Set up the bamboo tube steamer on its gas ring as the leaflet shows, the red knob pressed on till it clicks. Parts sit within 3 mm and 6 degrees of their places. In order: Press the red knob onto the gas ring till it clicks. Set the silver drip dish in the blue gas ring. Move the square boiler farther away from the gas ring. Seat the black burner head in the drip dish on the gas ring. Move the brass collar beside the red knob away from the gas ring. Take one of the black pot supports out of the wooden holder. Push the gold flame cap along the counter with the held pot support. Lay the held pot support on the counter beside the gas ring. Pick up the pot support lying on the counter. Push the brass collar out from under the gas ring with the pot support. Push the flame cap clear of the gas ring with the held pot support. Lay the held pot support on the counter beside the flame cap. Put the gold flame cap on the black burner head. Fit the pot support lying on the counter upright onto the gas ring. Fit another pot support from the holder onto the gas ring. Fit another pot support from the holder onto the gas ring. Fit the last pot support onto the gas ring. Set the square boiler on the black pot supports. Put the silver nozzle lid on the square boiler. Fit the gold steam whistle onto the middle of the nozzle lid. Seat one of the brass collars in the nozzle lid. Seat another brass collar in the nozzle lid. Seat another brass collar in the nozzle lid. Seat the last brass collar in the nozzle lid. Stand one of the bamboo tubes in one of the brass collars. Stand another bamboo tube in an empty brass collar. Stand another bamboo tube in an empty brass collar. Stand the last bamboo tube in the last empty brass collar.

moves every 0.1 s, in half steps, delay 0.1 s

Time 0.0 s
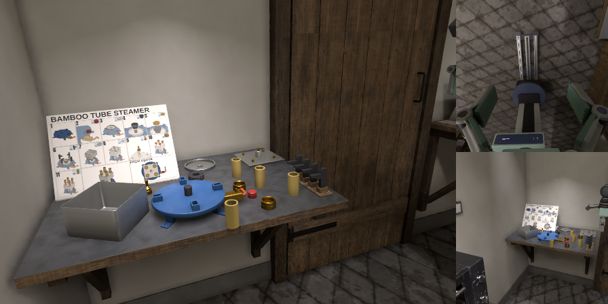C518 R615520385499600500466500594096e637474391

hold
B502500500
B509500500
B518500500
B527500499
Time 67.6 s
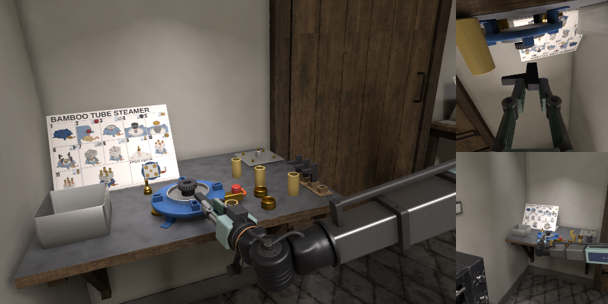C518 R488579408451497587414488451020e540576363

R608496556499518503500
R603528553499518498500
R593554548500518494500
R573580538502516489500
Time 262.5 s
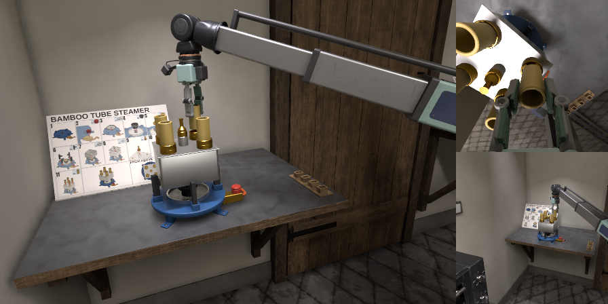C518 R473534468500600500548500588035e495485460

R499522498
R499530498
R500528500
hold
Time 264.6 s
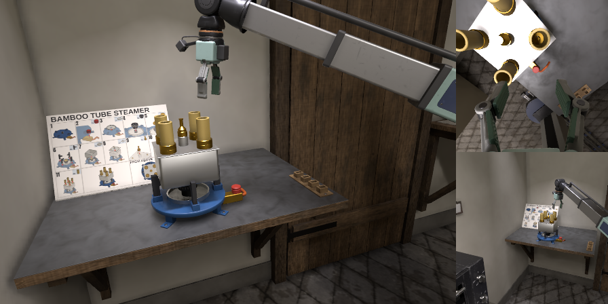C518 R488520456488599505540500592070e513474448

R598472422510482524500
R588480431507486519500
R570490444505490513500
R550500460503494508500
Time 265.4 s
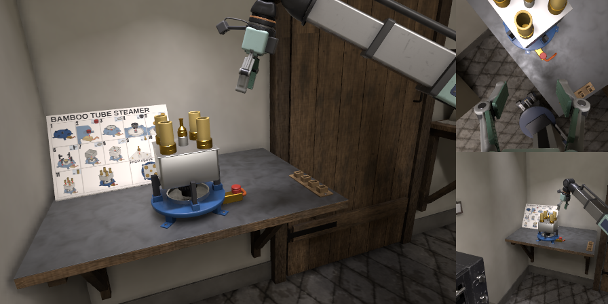C518 R510516439472596509528500596070e547473428

hold
hold
hold
hold
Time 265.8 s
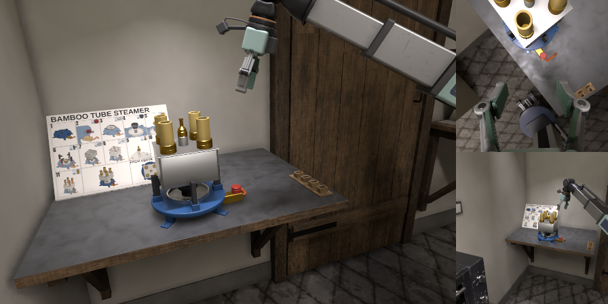C518 R510516439472596509528500596070e547473428

hold
hold
hold
hold
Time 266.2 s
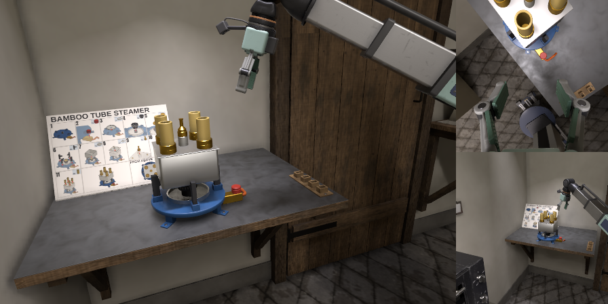C518 R510516439472596509528500596070e547473428

done
